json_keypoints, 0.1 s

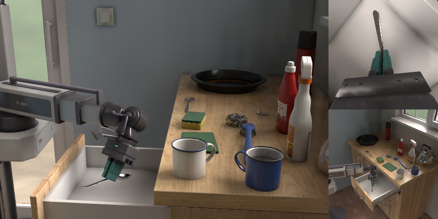R 454 -319 818, -37 -46 -81, -77 63 -1, 6. Base. Camera 662 -1426 1382, -4 95 -31, 100 4 0
{"arm": {"points": [498.0, -263.7, 914.8, 463.6, -327.3, 818.2, 443.9, -311.1, 817.9]}, "base": [0.0, 0.0, 0.000]}

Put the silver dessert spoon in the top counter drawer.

{"arm": {"points": [498.0, -263.7, 923.9, 461.6, -325.6, 827.2, 445.9, -312.8, 827.0]}}
